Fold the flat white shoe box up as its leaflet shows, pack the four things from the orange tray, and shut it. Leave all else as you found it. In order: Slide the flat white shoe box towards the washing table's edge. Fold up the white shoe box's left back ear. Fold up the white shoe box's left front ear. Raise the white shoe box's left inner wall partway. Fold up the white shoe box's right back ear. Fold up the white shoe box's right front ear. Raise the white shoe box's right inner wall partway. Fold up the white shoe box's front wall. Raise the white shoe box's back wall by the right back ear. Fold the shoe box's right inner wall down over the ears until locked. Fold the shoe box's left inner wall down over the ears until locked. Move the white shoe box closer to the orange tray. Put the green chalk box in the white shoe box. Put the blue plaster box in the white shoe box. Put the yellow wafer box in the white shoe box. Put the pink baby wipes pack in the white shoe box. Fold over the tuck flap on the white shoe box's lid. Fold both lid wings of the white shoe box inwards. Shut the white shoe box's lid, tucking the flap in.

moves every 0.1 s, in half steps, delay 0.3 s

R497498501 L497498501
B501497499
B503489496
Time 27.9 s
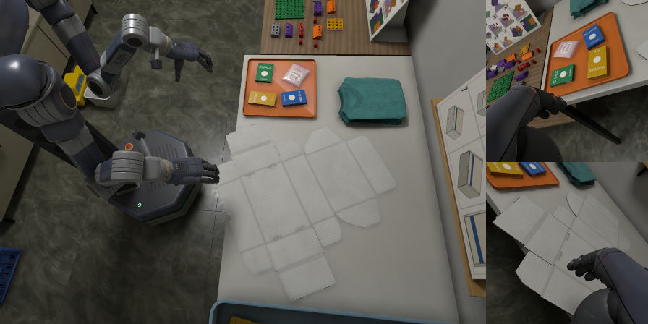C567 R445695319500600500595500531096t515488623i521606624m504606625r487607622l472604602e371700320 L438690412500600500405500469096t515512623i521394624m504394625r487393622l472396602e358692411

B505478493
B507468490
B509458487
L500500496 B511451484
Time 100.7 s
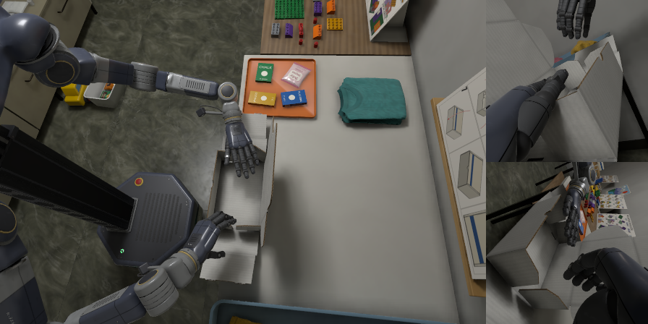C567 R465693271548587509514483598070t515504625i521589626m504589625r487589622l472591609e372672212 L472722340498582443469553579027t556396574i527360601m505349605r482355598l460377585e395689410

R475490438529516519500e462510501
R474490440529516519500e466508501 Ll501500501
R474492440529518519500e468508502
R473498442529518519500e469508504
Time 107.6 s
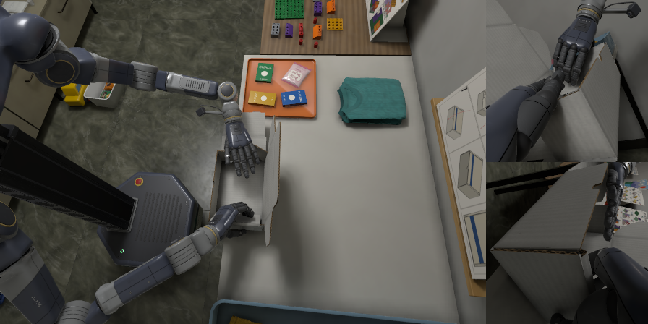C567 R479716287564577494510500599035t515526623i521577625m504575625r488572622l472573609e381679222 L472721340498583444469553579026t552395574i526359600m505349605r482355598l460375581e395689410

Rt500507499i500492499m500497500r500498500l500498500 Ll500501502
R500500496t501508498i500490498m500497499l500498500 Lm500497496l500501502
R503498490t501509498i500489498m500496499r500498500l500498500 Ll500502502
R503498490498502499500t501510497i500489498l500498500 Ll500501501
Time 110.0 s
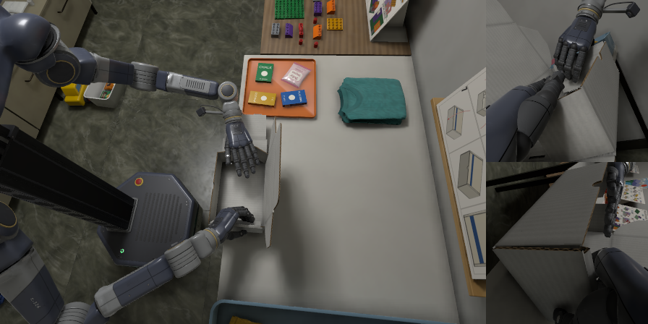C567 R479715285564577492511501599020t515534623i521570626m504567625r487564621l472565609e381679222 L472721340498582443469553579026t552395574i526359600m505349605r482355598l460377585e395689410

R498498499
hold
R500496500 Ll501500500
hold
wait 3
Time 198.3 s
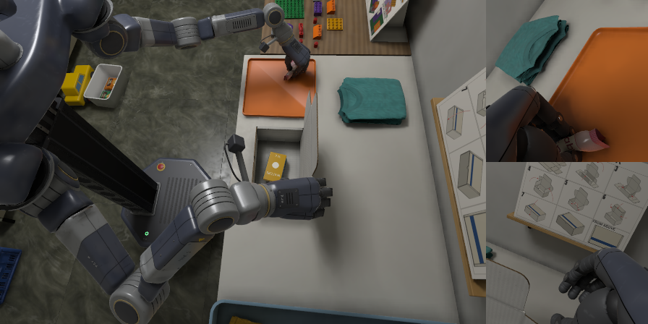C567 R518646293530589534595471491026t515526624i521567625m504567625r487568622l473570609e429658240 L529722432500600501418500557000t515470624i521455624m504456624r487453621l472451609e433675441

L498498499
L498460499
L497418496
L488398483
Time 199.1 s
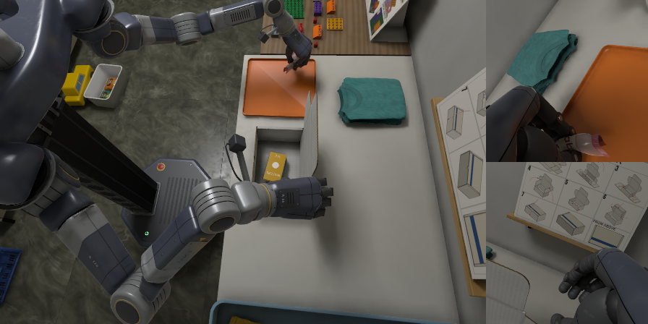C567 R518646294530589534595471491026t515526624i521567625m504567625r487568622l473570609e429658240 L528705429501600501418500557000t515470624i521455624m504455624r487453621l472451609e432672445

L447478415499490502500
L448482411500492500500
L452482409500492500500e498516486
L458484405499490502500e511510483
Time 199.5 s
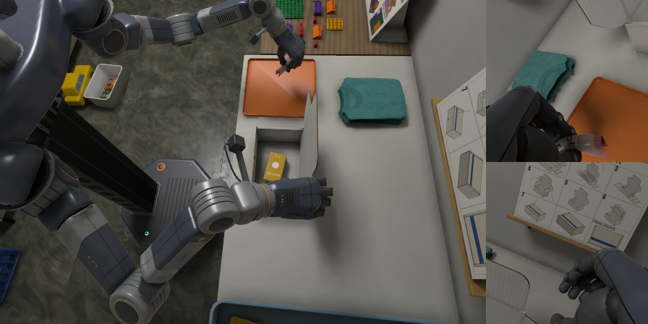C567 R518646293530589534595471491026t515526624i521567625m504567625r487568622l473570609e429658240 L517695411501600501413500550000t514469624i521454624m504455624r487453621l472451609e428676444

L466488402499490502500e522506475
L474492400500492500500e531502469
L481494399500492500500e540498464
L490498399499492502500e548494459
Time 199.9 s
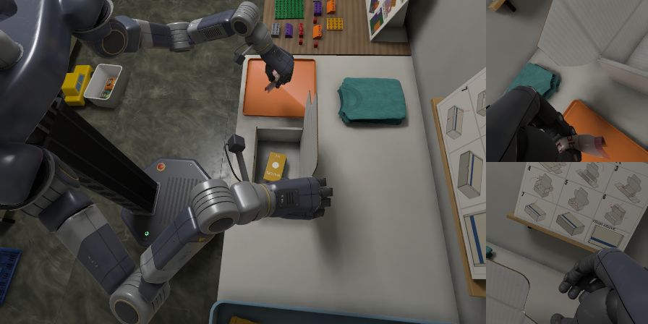C567 R518646293530589534595471491026t515526624i521567625m504567625r487568622l473570609e429658240 L509692393501600501410500544000t514469624i521454624m504455624r487453621l472451609e429679440

L496500397500492500500e551490452
L499502399500492500500e551488447
L499502399500494500500e551486443
L502502398498494499500e549482438
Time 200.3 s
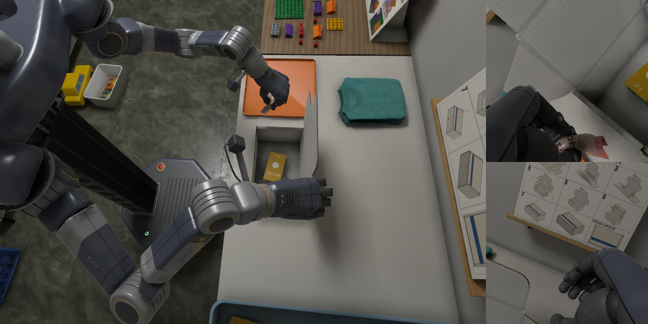C567 R518646293530589534595471491026t515526624i521567625m504567625r487568622l473570609e429658240 L506692371500600501408500539000t514469624i521454624m504455624r487453621l472451609e438678431

L502500398498492499500
L499500399501492498500
L498502405501492498500
L500500442
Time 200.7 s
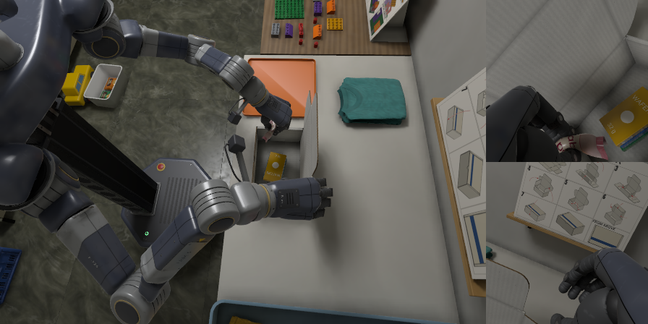C567 R518646293530589534595471491026t515526624i521567625m504567625r487568622l473570609e429658240 L506692348500600500406500534000t514469624i521454624m504455624r487453621l472451609e449674417

L500498482
hold
hold
hold
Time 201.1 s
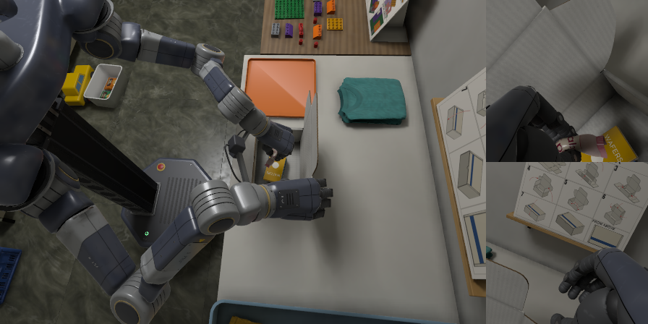C567 R518646293530589534595471491026t515526624i521567625m504567625r487568622l473570609e429658240 L507693331500600501404500530000t514469624i521454624m504455624r487453621l472451609e454672406

hold
hold
L498500504
hold
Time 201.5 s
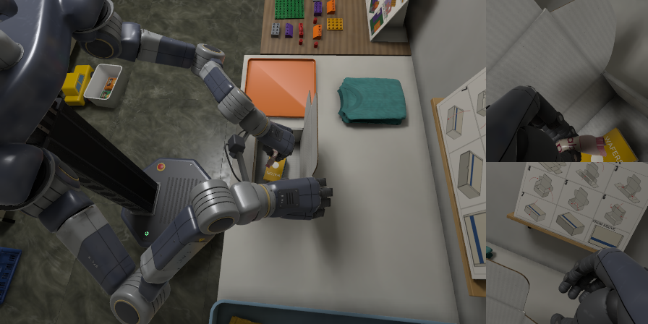C567 R518646293530589534595471491026t515526624i521567625m504567625r487568622l473570609e429658240 L507693332500600501404500530000t514469624i521454624m504455624r487453621l472451609e454672407

hold
hold
hold
hold
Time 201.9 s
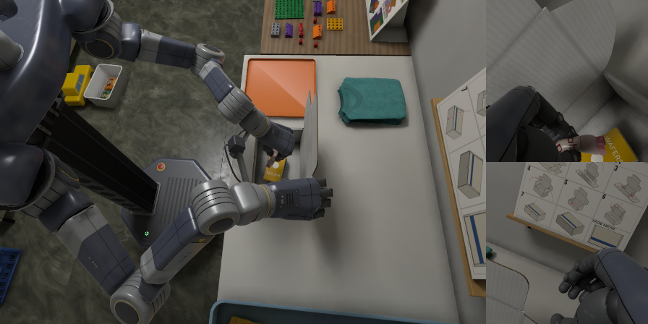C567 R518646293530589534595471491026t515526624i521567625m504567625r487568622l473570609e429658240 L507693332500600501404500530000t514469624i521454624m504455624r487453621l472451609e454672407

hold
hold
hold
hold
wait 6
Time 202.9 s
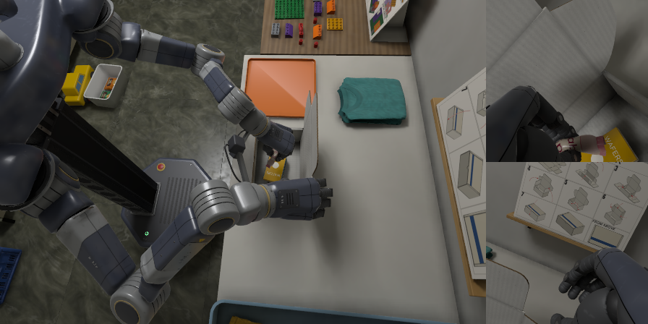C567 R518646293530589534595471491026t515526624i521567625m504567625r487568622l473570609e429658240 L507693332500600501404500530000t514469624i521454624m504455624r487453621l472451609e454672407

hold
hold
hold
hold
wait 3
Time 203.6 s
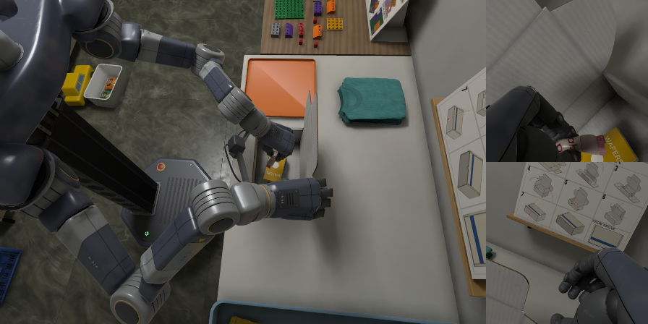C567 R518646293530589534595471491026t515526624i521567625m504567625r487568622l473570609e429658240 L507693332500600501404500530000t514469624i521454624m504455624r487453621l472451609e454672407

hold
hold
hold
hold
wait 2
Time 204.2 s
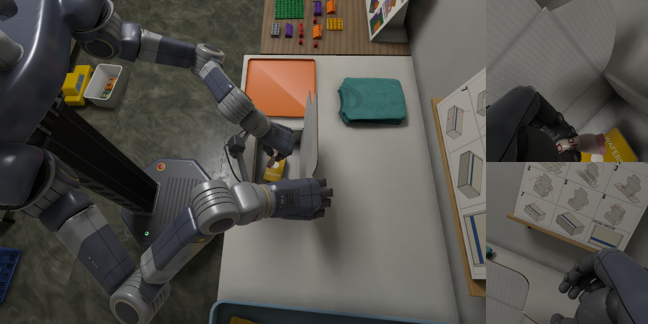C567 R518646293530589534595471491026t515526624i521567625m504567625r487568622l473570609e429658240 L507693332500600501404500530000t514469624i521454624m504455624r487453621l472451609e454672407

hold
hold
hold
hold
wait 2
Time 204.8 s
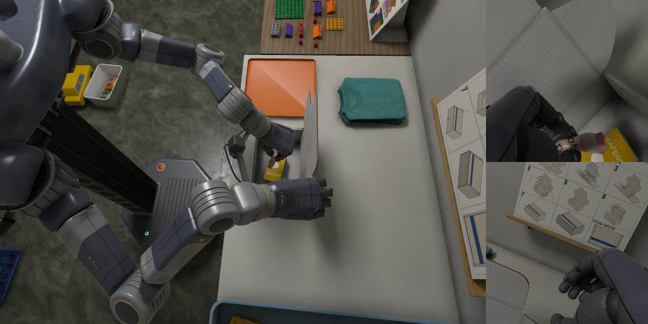C567 R518646293530589534595471491026t515526624i521567625m504567625r487568622l473570609e429658240 L507693332500600501404500530000t514469624i521454624m504455624r487453621l472451609e454672407

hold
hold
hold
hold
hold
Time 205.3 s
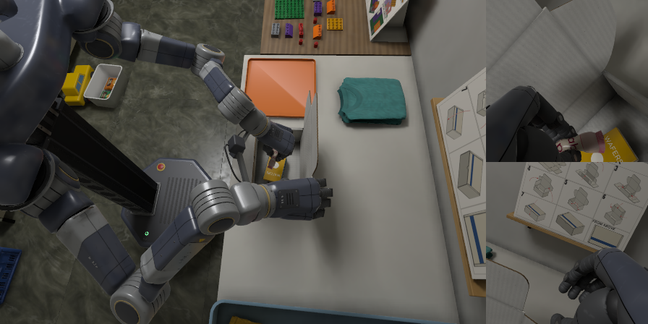C567 R518646293530589534595471491026t515526624i521567625m504567625r487568622l473570609e429658240 L507693332500600501404500530000t514469624i521454624m504455624r487453621l472451609e454672407

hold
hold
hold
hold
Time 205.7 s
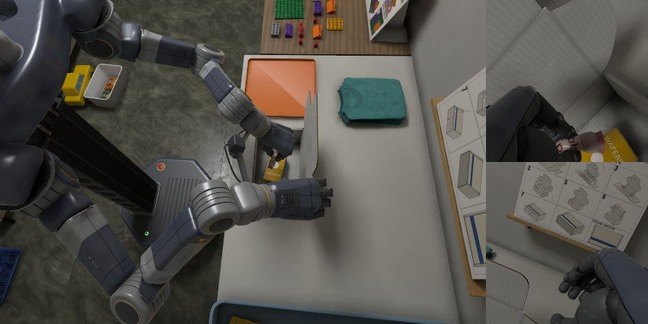C567 R518646293530589534595471491026t515526624i521567625m504567625r487568622l473570609e429658240 L507693332500600501404500530000t514469624i521454624m504455624r487453621l472451609e454672407

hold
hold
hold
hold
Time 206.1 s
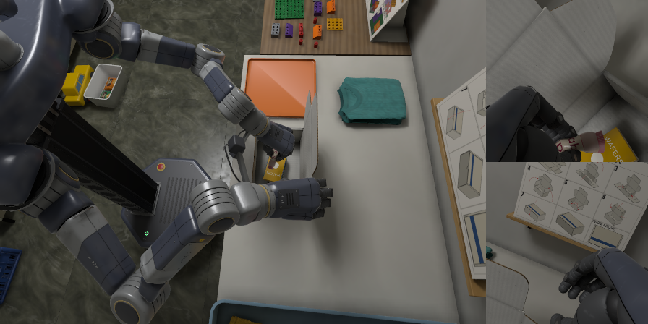C567 R518646293530589534595471491026t515526624i521567625m504567625r487568622l473570609e429658240 L507693332500600501404500530000t514469624i521454624m504455624r487453621l472451609e454672407

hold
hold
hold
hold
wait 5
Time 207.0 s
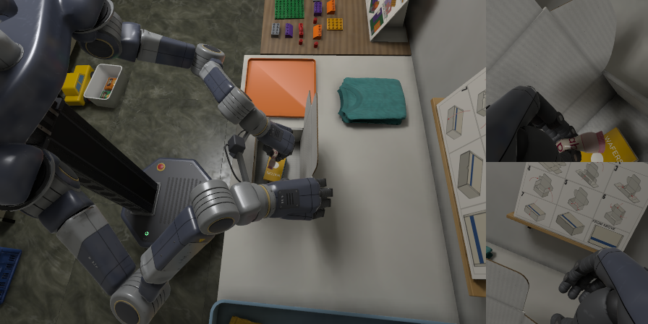C567 R518646293530589534595471491026t515526624i521567625m504567625r487568622l473570609e429658240 L507693332500600501404500530000t514469624i521454624m504455624r487453621l472451609e454672407

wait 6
L500544504e485518508
L504588506497500501500e470536514
L502586505e470534510
L498558504
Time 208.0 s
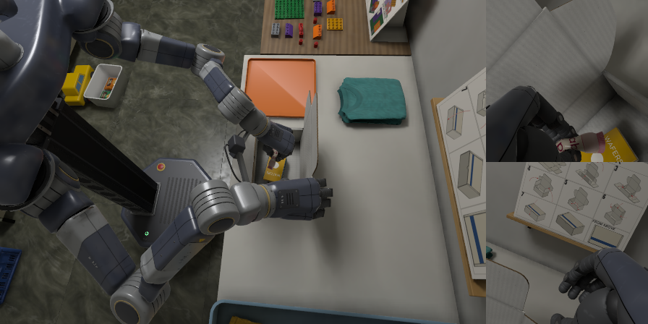C567 R518646293530589534595471491026t515526624i521567625m504567625r487568622l473570609e429658240 L507694332501600501405500530000t514469624i521454624m504455624r487453621l472451609e452673408

L497528501t502493498i500497500m500493501r499491502l497492502
Lt501509500i501477503m499475503r498476503l497479503
Lt501520501i501462503m500467502r499470501l500466500
Lt501523501i500469500m500470500r500472499
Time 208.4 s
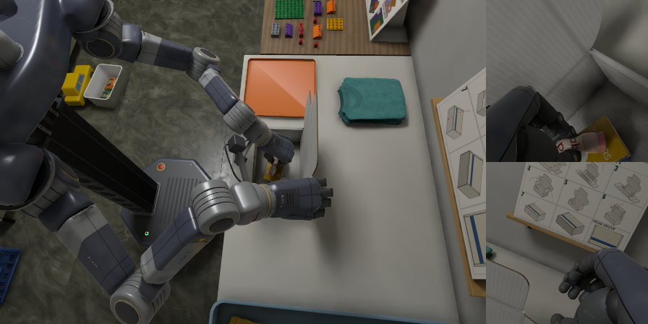C567 R518646293530589534595471491026t515526624i521567625m504567625r487568622l473570609e429658240 L507710333500600500404500530000t514469624i521454624m504455624r487453622l472451609e447679409

Lt500516500i498485498m501483498r502485498
Lt500506500i499493498m500492499r501492498l502493498
Lt500501500r501497499
Lm500499500
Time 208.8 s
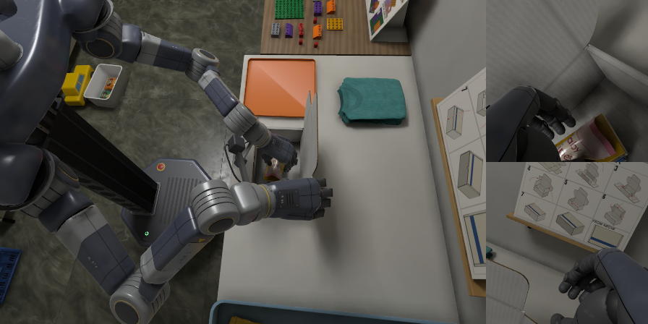C567 R518646293530589534595471491026t515526624i521567625m504567625r487568622l473570609e429658240 L507711332500600500404500530053t515488625i522420627m504420626r486420623l471418610e447679409

Li500499500
L499492502
L497454501
L494416504t500495500i500504500m500504500r500504500l500505500
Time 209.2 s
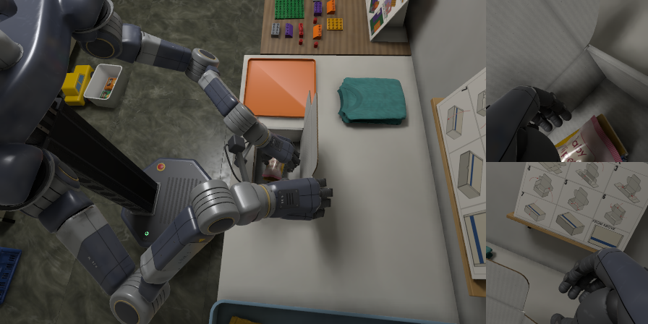C567 R518646293530589534595471491026t515526624i521567625m504567625r487568622l473570609e429658240 L507710332500600500404500530061t515491624i521415625m504416626r487415622l473413609e448679409

L490404515500502496500t500488500i500512500m500512500r500512500l500513500e525466508
L490414533498502490500t500488500m500512500r500512500l500513500e512478526
L491440558492502480500t500489500i500511500m500507500r500510500l500505500e480508553
L490466578489504472500t500497500m500505500l500504500e445536573
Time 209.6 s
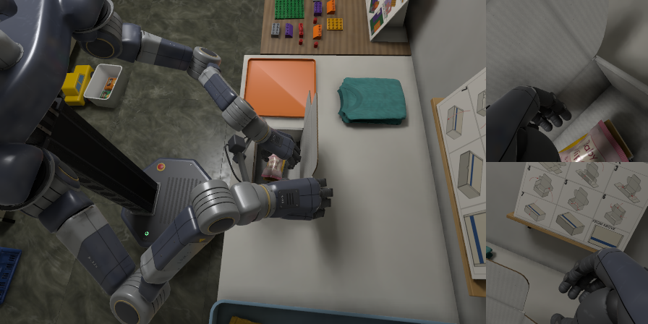C567 R518646293530589534595471491026t515526624i521567625m504567625r487568622l473570609e429658240 L507698333501600500405501530056t515489624i521418626m504418626r488417622l473416609e451674409

L489480589489504468500t500498500e420550579
L490484591488504467500i500502500m500502500r500501500e402554570
L497484586487504469500t500492499i500504499m500502499e398550556
L507482580486502475500t500498500i500500499m500501500e406538540
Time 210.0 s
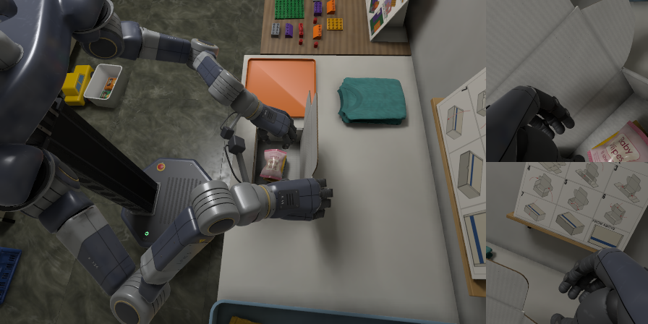C567 R518646293530589534595471491026t515526624i521567625m504567625r487568622l473570609e429658240 L506687346518598494407519531033t515478624i521430626m504429626r488429622l473426609e441680424

L515484568479500492500i500499500e438518529
L520486557473498509500e472498524
L528486552470496516500e493488523
L531486549469496518500
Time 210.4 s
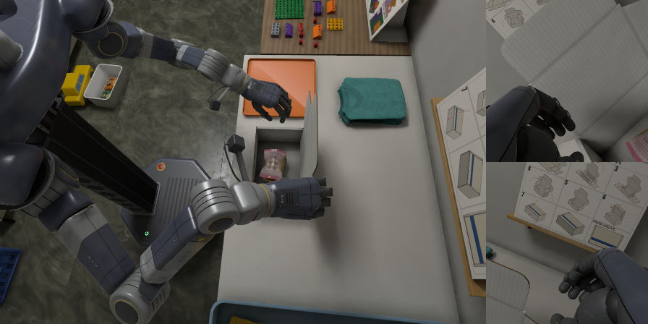C567 R518646293530589534595471491026t515526624i521567625m504567625r487568622l473570609e429658240 L507683365536591480413541529028t515474624i521432625m504431625r488430622l473428609e422688433

L534486548469496518500
L535484547469496518500
L535484547469496518500
L535486547469496518500
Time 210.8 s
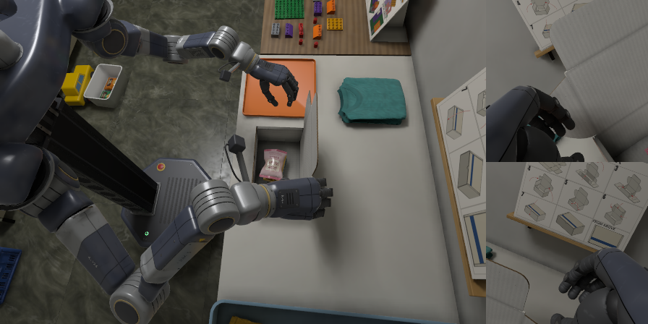C567 R518646293530589534595471491026t515526624i521567625m504567625r487568622l473570609e429658240 L513680374527589463408536519029t515475624i521431625m504431626r488430622l473428609e421685438

L534488544469496518500
L534486544470496516500
L534486544470494516500
L534488544469494518500e521480508
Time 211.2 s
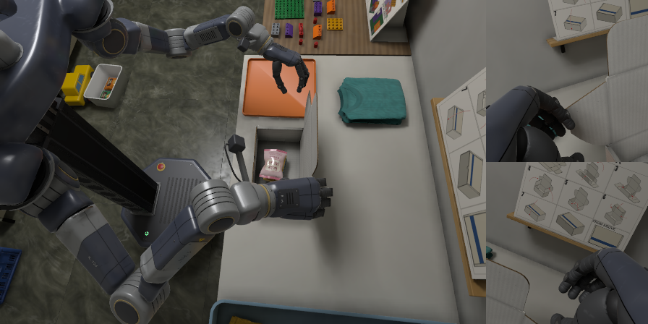C567 R518646293530589534595471491026t515526624i521567625m504567625r487568622l473570609e429658240 L522676385515579441403524508029t515475624i521431625m504431626r488430622l473428609e424682440

L533488546469496518500
L532488543470496514500
L519492525482498509500
hold
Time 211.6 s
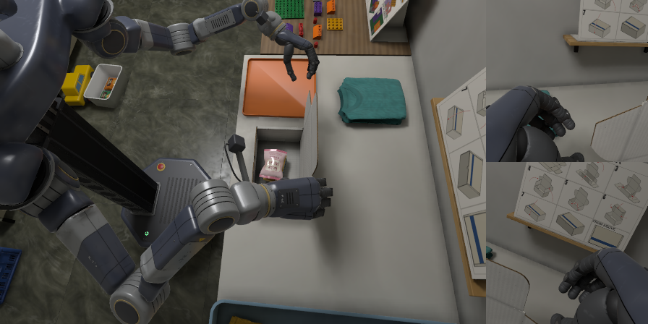C567 R518646293530589534595471491026t515526624i521567625m504567625r487568622l473570609e429658240 L528674393509566426401514501029t515475624i521431625m504431626r488430622l473428609e429678442

hold
L496498498
hold
hold
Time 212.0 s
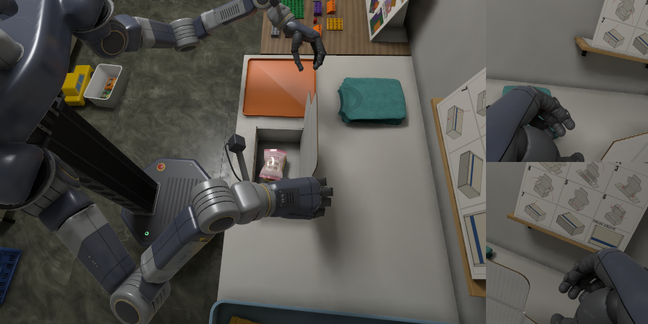C567 R518646293530589534595471491026t515526624i521567625m504567625r487568622l473570609e429658240 L532672397506558419400508498029t515475624i521431625m504431626r488430622l473428609e431676441

hold
hold
L496498498
hold
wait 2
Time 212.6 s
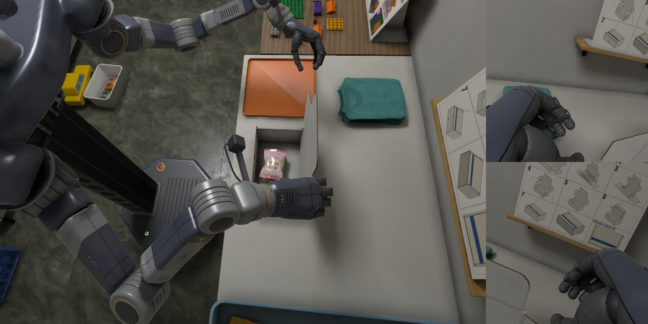C567 R518646293530589534595471491026t515526624i521567625m504567625r487568622l473570609e429658240 L532672397506558419400508498029t515475624i521431625m504431626r488430622l473428609e431676441

R509490540493502501500
R519482581486504502500
R524478599483506503500e572438552
R524480599483506503500e569436559
R523486592483506503500e561446566
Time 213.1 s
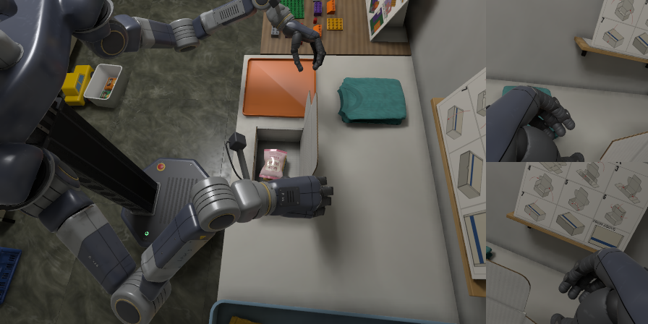C567 R520645299530590531595471492026t515526624i521567625m504567625r487568622l473570609e435653245 L532672397506558419400508498029t515475624i521431625m504431626r488430622l473428609e431676441

R519498581484506501500e549460567
R510520552
R499544520497500496500
R497556501500500496500
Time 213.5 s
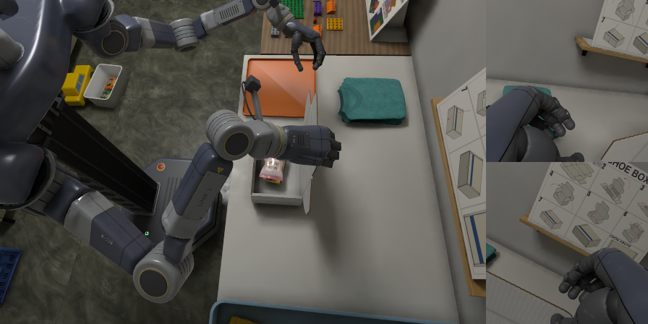C567 R526642319529594517596472491026t515526624i521567625m504567625r487568622l473570609e448641258 L532672397506558419400508498029t515475624i521431625m504431626r488430622l473428609e431676441

R497550496500500496500
R496530498
hold
L498498499
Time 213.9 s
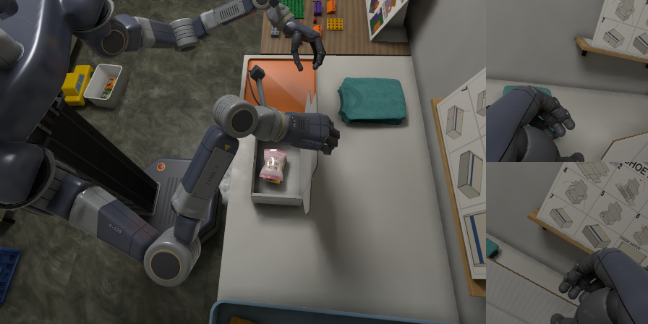C567 R526652324531594514595470491026t515526624i521567625m504567625r487568622l473570609e447648259 L532672397506558419400508498029t515475624i521431625m504431626r488430622l473428609e431676441

Rt500505500i500497500m500496500r500495500l500496500
Ri500496500m500495500r500494500l500495500
R496500498t500505500i500496500m500495500r500494500l500495500
Rt500504500i500496500m500495500r500494500l500495500
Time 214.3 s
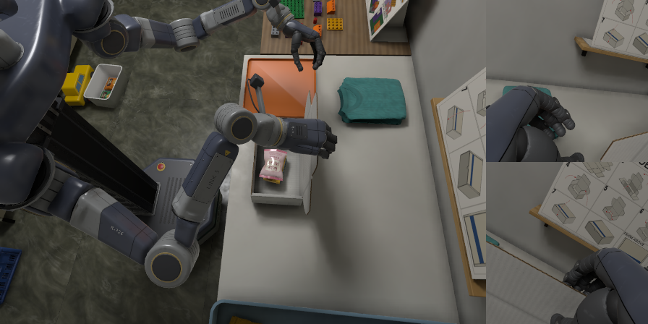C567 R526654324532594514595470491026t515526624i521567625m504567625r487568622l473570609e447649259 L532672397506558419400508498029t515475624i521431625m504431626r488430622l473428609e431676441

Rt500504500i500496500m500495500r500494500l500495500
R498498499501500498500t500504500i500496500m500495500r500494500l500495500
Rt500504500i500495500m500495500r500494500l500495500
Rt500505500i500495500m500495500r500494500l500495500
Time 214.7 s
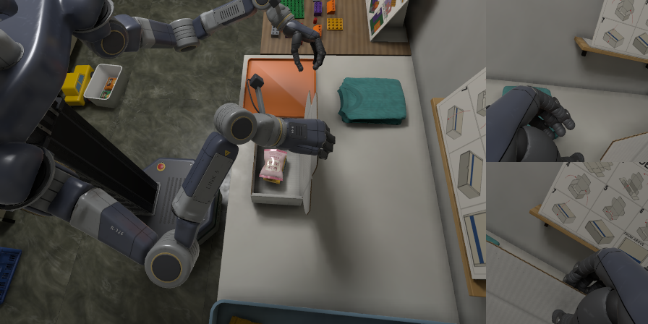C567 R526654324531594514595470491014t515532624i521562625m504561625r487560622l473563609e447649259 L532672397506558419400508498029t515475624i521431625m504431626r488430622l473428609e431676441

Rt500505500i500495500m500495500l500495500
Rt500505500i500495500m500495500l500495500
Rt500500499i500495500
Rt500505498i500499499m500499499r500498499l500499500
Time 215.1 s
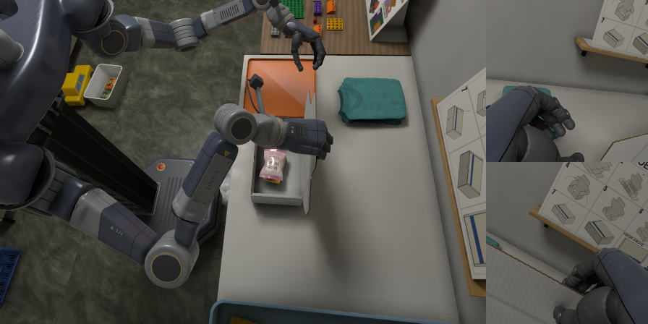C567 R526654324532594515595469491003t515537625i521556625m504555626r487553622l473557609e447650259 L532672397506558419400508498029t515475624i521431625m504431626r488430622l473428609e431676441

Rt501511496i500498498m500499498r500497499l500498499
Rt502516495i500497498m500498498
R496500498499500497500i500496498r501497499
R487502498498502486500l501499500e490510488
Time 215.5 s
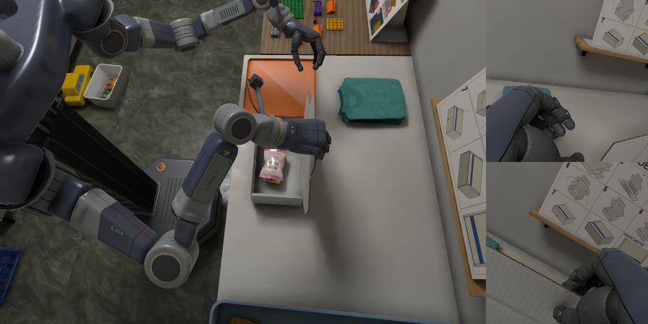C567 R526654324532594515595469491001t515537625i521553625m504552626r487552622l472554610e447649259 L532672397506558419400508498029t515475624i521431625m504431626r488430622l473428609e431676441

R479506498497502474500i499495498r501496498
R473510500497502470500t501513495l501498499
R473514500497502470500l501497499
R478518500499500470500
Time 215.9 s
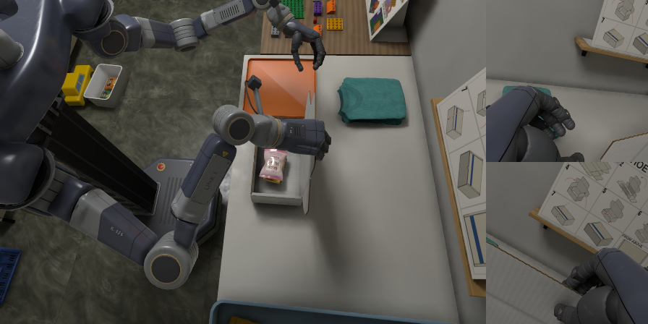C567 R525655324539591513592462491000t515539624i521554625m504553625r487552622l472555610e444652256 L532672397506558419400508498029t515475624i521431625m504431626r488430622l473428609e431676441

R480522499499500470500
R480526499497502470500e464550491
R483532498497502470500t500510497i500493498m501496498e462552495
R483540498499502470500i500491497m501495498e454558497
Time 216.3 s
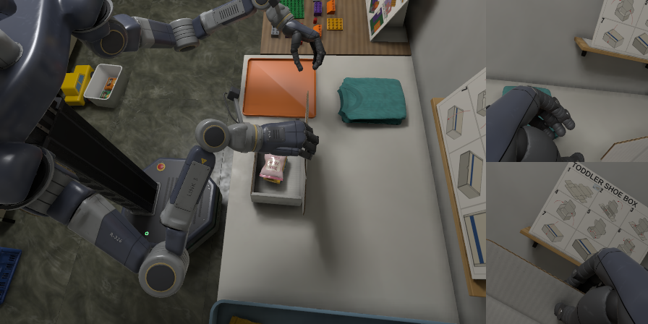C567 R520655325559580512581442493000t515540624i520554625m504553625r487552622l472555610e438662253 L532672397506558419400508498029t515475624i521431625m504431626r488430622l473428609e431676441

R483544498500502473500t498506498i500492497m500496498r501497499l500499500
R485542499499502488500t499501500i500497499m500498500r500499500
R485536499500502504500t499498500i499500500m499501500r500501500l500502500
R486530497502500514500t499496500i499501500m500502500r500503500l500504500
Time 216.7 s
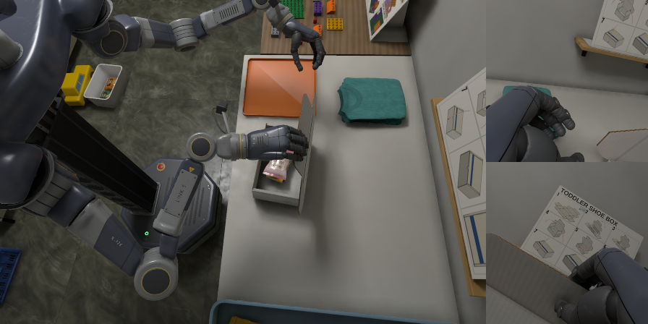C567 R516660325577563510563423494000t517543623i521557626m504554626r487551622l473553609e429673252 L532672397506558419400508498029t515475624i521431625m504431626r488430622l473428609e431676441

R485526499502500514500t499496499i499502499m500503499r500504500l500505500
R487520500502500514500t499496500i500504500m500504500r500505500l500505500
R488518501501500516500t499487501i500512499m500512499r500516500l500511500
R489518499501500516500t499487501i501513499m500509499
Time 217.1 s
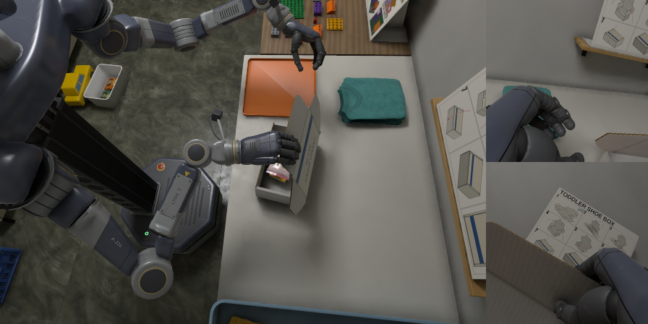C567 R513666325574567510567426494002t517540623i520559626m504555626r487553622l473556609e426675252 L532672397506558419400508498029t515475624i521431625m504431626r488430622l473428609e431676441

R489512499503500517500t499489501i501511498m500511499l500508500e512488499
R485472495503502521500i501506499m500505500l499507500e531464496
R479436487504500527500e541446494
R475442465512494526500i500500501l499503500e505464471
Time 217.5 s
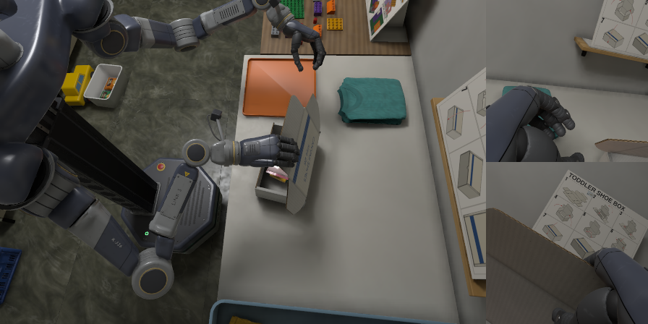C567 R511671325565575511576435493026t516528624i521571625m504566625r487568622l473567609e428674252 L532672397506558419400508498029t515475624i521431625m504431626r488430622l473428609e431676441

R473470437521490520500i500497501m500499500e455496448
R475490416528488516500i500495501e421516438
R478496411529488517500i500495500m500498500e412518443
R480498411529488517500e414512452
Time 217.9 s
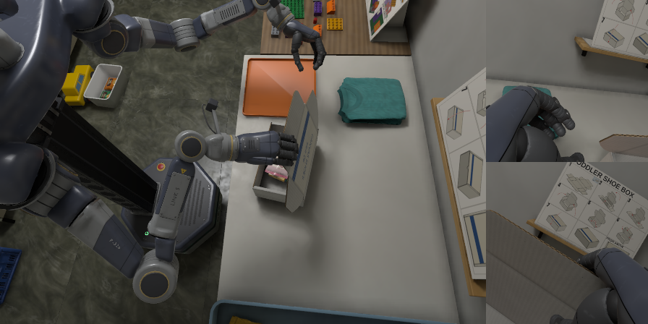C567 R506661318549585520587452490033t515525624i521574625m504571625r487570622l472572609e428667246 L532672397506558419400508498029t515475624i521431625m504431626r488430622l473428609e431676441

R481502414529488517500i499496500e419510461
R488504418528488516500i500499500e431506472
R498506419528490516500
R518514420531494513500
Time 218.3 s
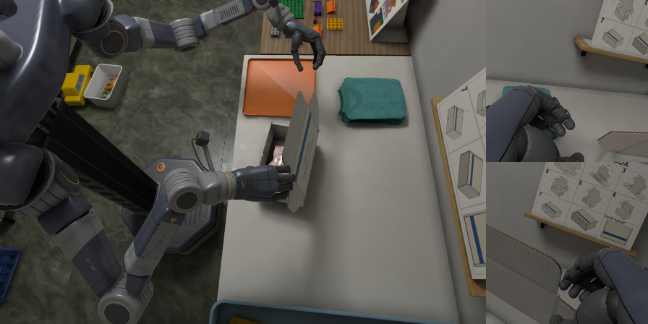C567 R502661302537584540593464489030t515525624i521570625m504569625r487570622l472572609e409670235 L532672397506558419400508498029t515475624i521431625m504431626r488430622l473428609e431676441

R539524423532500512500
R553530426532504512500
R562534430530504511500
R565536432530506511500
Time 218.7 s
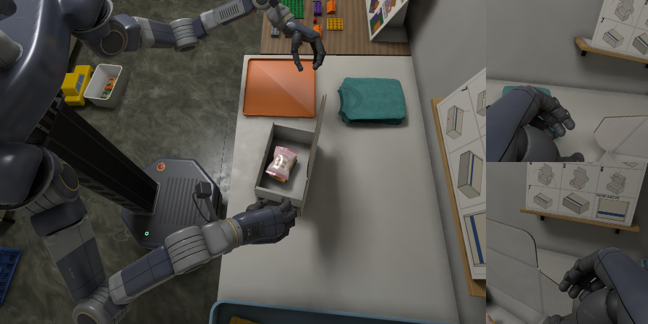C567 R503663285526576560597477488029t515525624i521569625m504569625r487570622l472572609e402673234 L532672397506558419400508498029t515475624i521431625m504431626r488430622l473428609e431676441

R561532437529506510500
R535518462517504506500e528490503
R509506487e508492497
hold
